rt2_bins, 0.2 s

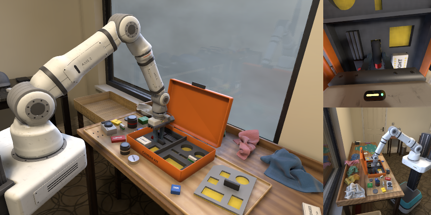R 546 -234 41, 0 0 -100, -91 41 0, 31. Camera -399 -601 645, 86 33 -39, 37 -93 5

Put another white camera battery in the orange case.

0 128 128 128 128 128 128 168
